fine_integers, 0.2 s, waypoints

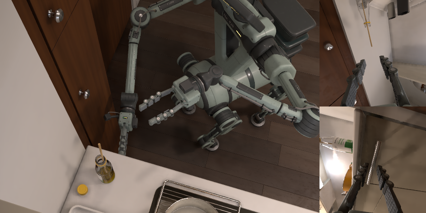R 742 213 310, 54 84 -3, -2 -2 -100, 27. L 641 274 695, 100 9 0, -9 100 0, 45. Camera 856 737 1762, -21 -39 -90, -88 47 0
74246,21309,31006,-15529,4645,-4384,2745,64074,27410,69550,-711,15657,661,4501

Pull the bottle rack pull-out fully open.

74723,21904,31006,-15542,4680,-4409,2744,64074,27415,69544,-707,15679,658,4500
